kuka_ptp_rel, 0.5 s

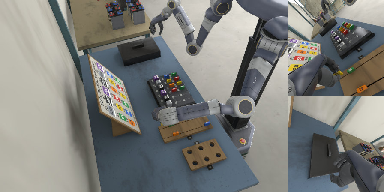R joints 19 27 29 117 -3 -105 -17, 383 -450 167, 0 1 -100, 83 -56 0, 30, tips 15 25 124, 21 69 125, 4 69 125, -12 70 122, -28 72 109. L joints 32 63 -58 46 86 -87 -85, 577 202 73, 0 0 -100, 0 100 0, 4, tips 15 -37 124, 24 -55 126, 6 -56 125, -10 -41 58, -21 -40 52. Torso joints 590. Base. Camera 785 795 993, -13 -65 -75, -95 29 -8

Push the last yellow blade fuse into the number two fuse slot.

R: PTP_REL {A1 -0.03, A2 -0.02, A3 -0.01, A4 -0.06, A5 -0.02, A6 0.07, A7 0.03}
R: GRIP(30.3)
L: PTP_REL {A1 5.06, A2 -5.33, A3 -3.37, A4 25.15, A5 -2.14, A6 0.73, A7 19.06}
L: GRIP(0.0)
L: SET_ring({ring_x -0.6, ring_y -2.4, ring_z -1.9})
L: SET_little({little_x -0.3, little_y -1.0, little_z -0.8})
